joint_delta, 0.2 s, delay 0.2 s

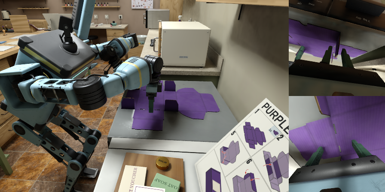R joints 133 19 -88 78 -84 97 -125, 588 -89 35, 0 -2 -100, -7 100 -2, 92. L joints 139 35 -89 143 67 -99 110, 435 123 59, 63 2 -77, -8 100 -3, 30. Torso joints 278. Base. Camera 683 -837 491, -15 87 -48, 98 17 0

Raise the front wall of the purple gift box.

R498495498492495497496500 L493501490501476500499500
